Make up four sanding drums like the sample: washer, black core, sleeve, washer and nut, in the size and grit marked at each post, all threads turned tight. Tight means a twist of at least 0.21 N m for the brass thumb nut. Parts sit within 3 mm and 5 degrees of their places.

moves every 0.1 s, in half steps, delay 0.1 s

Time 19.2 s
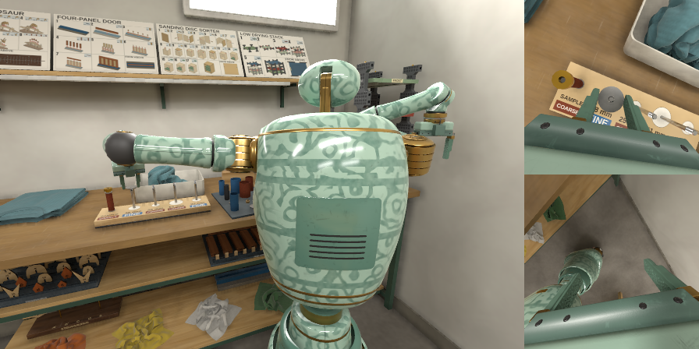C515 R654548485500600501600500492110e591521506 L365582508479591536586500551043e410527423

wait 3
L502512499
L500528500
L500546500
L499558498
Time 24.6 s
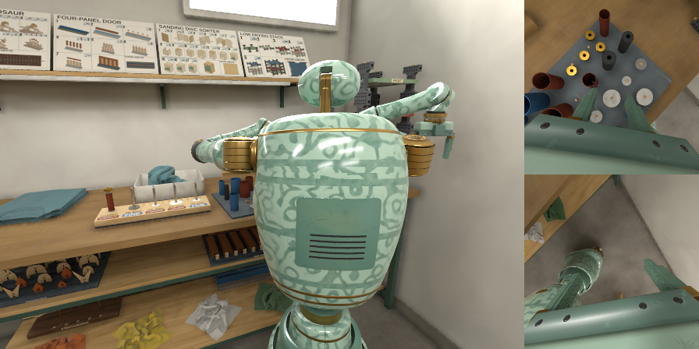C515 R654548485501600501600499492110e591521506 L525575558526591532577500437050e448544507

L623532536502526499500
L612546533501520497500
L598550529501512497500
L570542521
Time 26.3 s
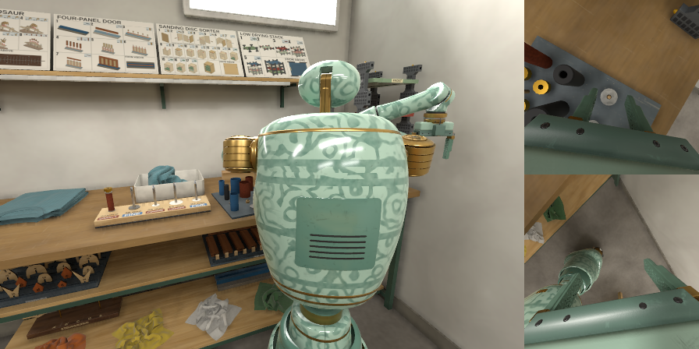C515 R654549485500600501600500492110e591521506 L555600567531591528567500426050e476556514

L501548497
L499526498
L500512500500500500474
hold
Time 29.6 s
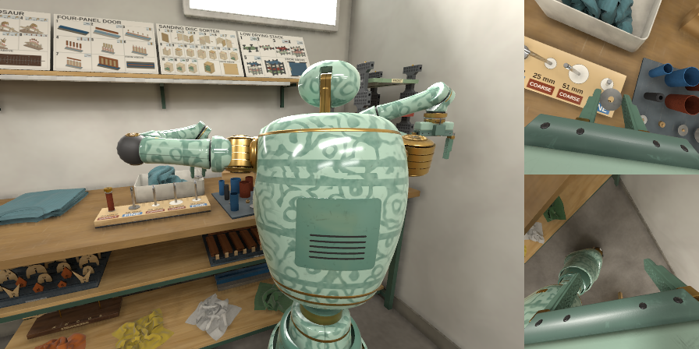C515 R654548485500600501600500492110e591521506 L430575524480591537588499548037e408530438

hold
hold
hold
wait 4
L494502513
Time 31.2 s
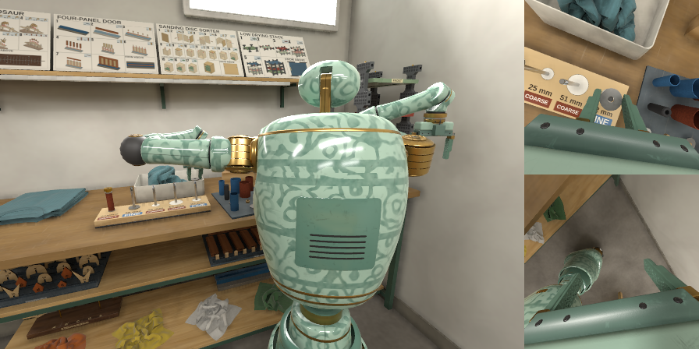C515 R654548485500600501600500492110e591521506 L426581530480591537588500548037e408532443

hold
hold
L502514499
L500530500
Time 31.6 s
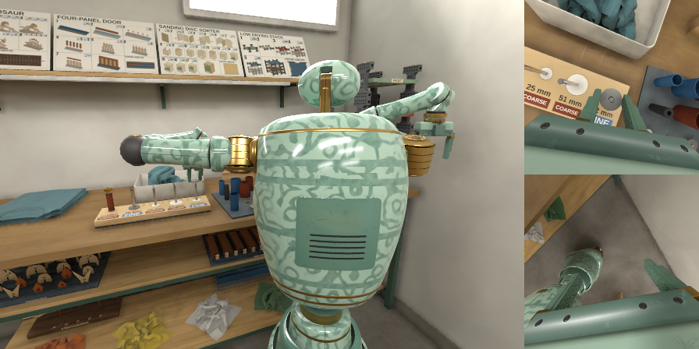C515 R654548485500600501600500492110e591521506 L426582531480590537588500548037e408532443

L500546500
L499556498
L499562498
L499562498
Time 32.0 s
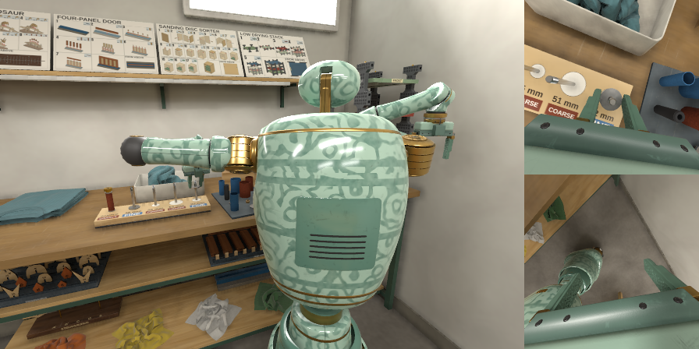C515 R654548485500600501600500492110e591521506 L426592530480591537588500548037e408533444

L499552498
L500538500
L500522500
L499512498
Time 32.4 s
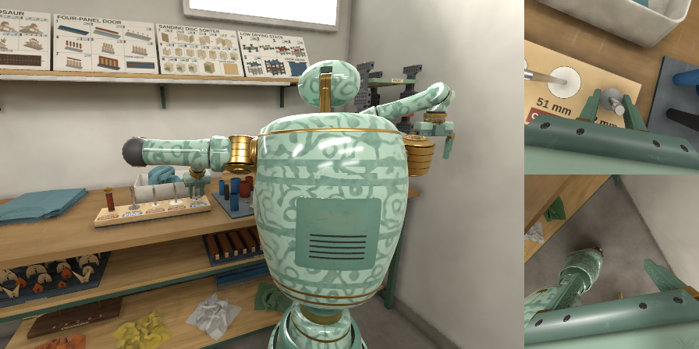C515 R654548485500600501600500492110e591521506 L426602531480591537588500548037e408534445

hold
hold
hold
L500498500500500500513
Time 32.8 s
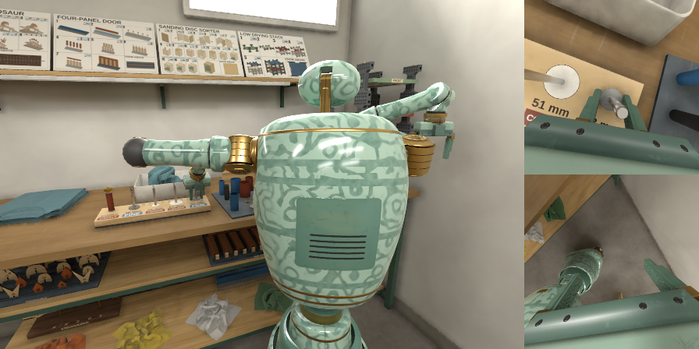C515 R654549485500600501600500492110e591521506 L426604530480591537588500548037e408534445

hold
hold
hold
L501488497
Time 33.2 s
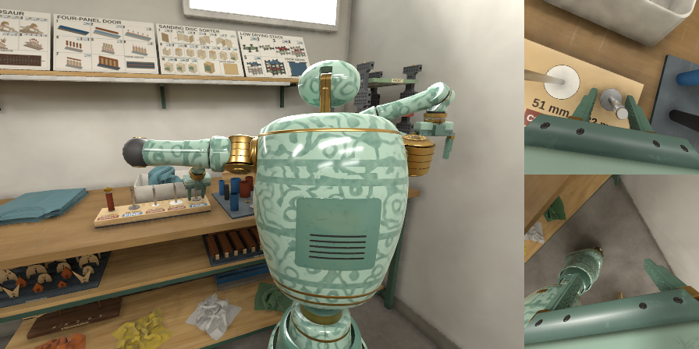C515 R654548485500600501600500492110e591521506 L426603531480591537588500548050e408534445

L501466497
L499434498
L500398500
L504382501
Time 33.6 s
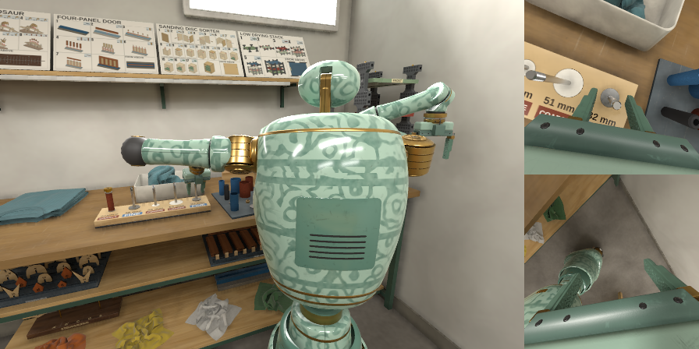C515 R654548485501600501600500492110e591521506 L426591530480590538588500548050e408532443

L513388502500502500500
L539420508498516501518
L576460519498534501500
L605490527500552500500
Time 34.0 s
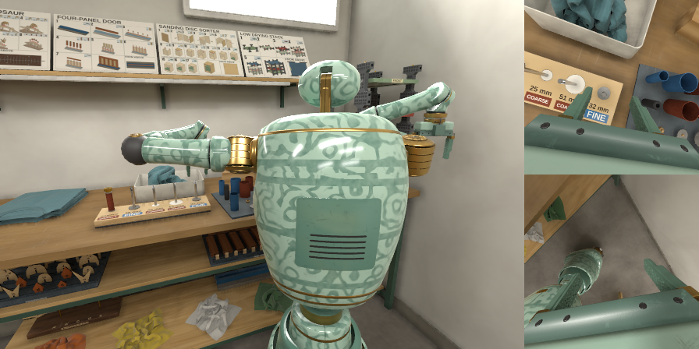C515 R654548485501600501600500492110e591521506 L434574532484591539593500537068e409533447

L621502530500564500500
L627504528500568500500e512518568
L631502527499570498500e520518574
L631498529499570498500e526518580
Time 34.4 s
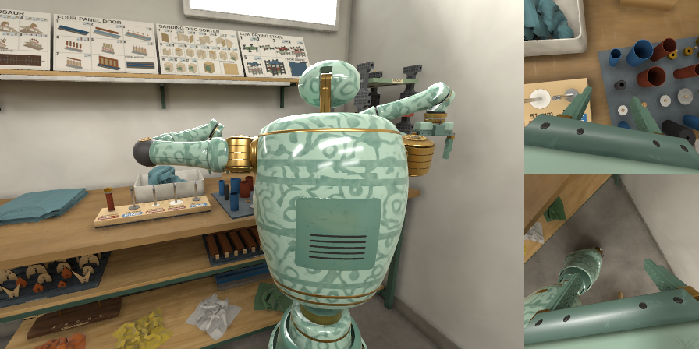C515 R654548485501600501600500492110e591521506 L459574539503591542600501491068e411537461

L631502527500572500500e534520586
L628502526502572499500
L628506524499572498500
L628512524499570498500
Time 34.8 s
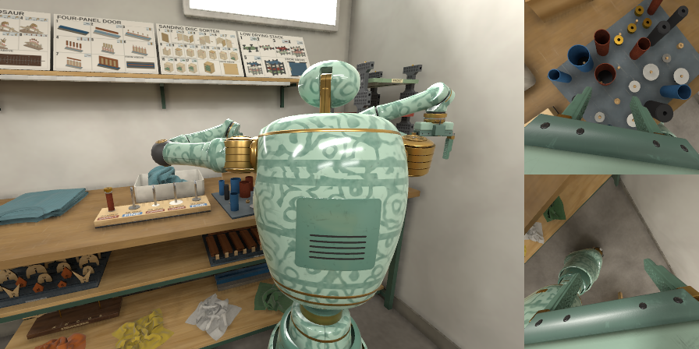C515 R654548485501600501600500492110e591521506 L486575544524591534582500443068e419541479

L625524522500570500500
L618538520502564499500
L609548519501556497500
L589548515501538497500
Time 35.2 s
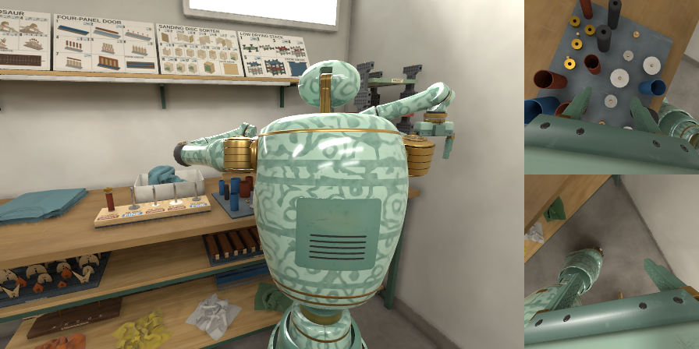C515 R654549485501600501600500492110e591521506 L511582549537591520548500412068e433546495

L561536512502518499500
L534520508
L516510505500500500500
L507504502
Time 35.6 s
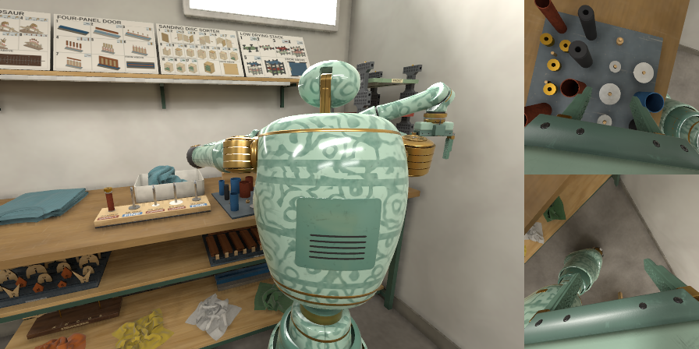C515 R654548485501600501600500492110e591521506 L520587551538591517540500409068e440548501

L502502499
hold
hold
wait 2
L503520497
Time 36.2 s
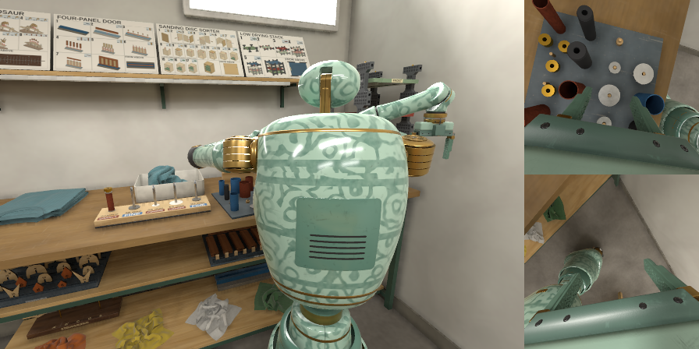C515 R654549485500600501600500492110e591521506 L520587551538591517540500409068e440549501

L504544494
L503570495
L501580497
L500570500
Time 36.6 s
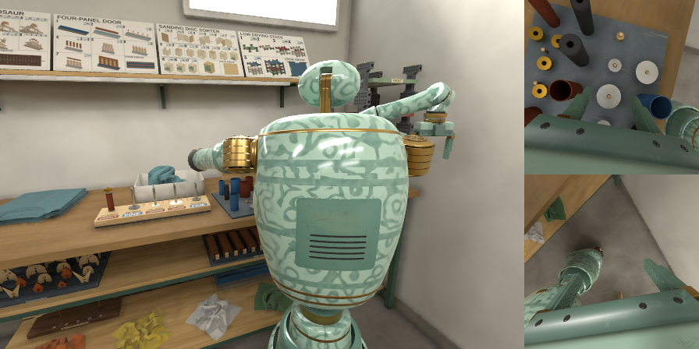C515 R654549485500600501600500492110e591521506 L521598551538591517540500409068e440555499

L500548500
L499528498
L499512498502500499474
L499504498
